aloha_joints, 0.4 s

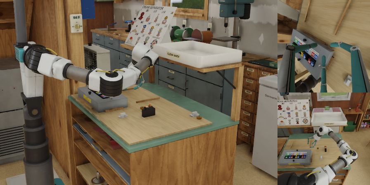R joints 72 56 -63 94 -74 77 -48, 552 -122 1011, 6 58 -81, -13 -80 -58, 51, tips 0 -32 200, 28 16 200, -28 16 200. Torso joints 348. Base. Camera -300 -1802 1558, 46 84 -30, 88 -48 -1
[1.248, 0.973, -1.102, 1.637, -1.290, 1.339, -0.833, 0.29, 0.000, -0.032, 0.200, 0.028, 0.016, 0.200, -0.028, 0.016, 0.200, 0.348, 0.000, 0.000, 0.000]

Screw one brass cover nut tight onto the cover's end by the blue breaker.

[1.313, 0.963, -1.134, 1.529, -1.373, 1.440, -0.859, 0.29, 0.000, -0.032, 0.200, 0.027, 0.016, 0.200, -0.028, 0.016, 0.200, 0.348, 0.000, 0.000, 0.000]
